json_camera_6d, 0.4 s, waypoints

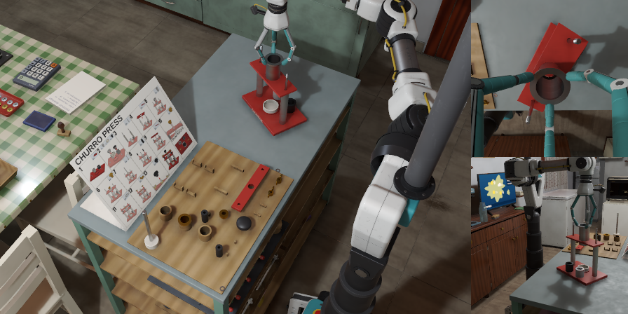R 132 -337 1794, 1 62 78, 87 -39 30, 58, tips 0 -35 198, 31 18 199, -31 18 199. Base. Camera 1461, 0 -62 -78
{"arm": {"position": [0.132, -0.337, 1.794], "rotation": [-0.495, -0.680, 0.541, 0.869, -0.391, 0.303], "gripper": 0.058, "thumb": [0.000, -0.035, 0.198], "index": [0.031, 0.018, 0.199], "middle": [-0.031, 0.018, 0.199]}, "base": [0.000, 0.000, 0.000]}

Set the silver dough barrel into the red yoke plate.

{"arm": {"position": [0.132, -0.301, 1.838], "rotation": [-0.495, -0.681, 0.540, 0.869, -0.390, 0.304], "gripper": 0.044, "thumb": [0.000, -0.018, 0.195], "index": [0.006, 0.004, 0.192], "middle": [-0.006, 0.003, 0.192]}, "base": [0.000, 0.000, 0.000]}
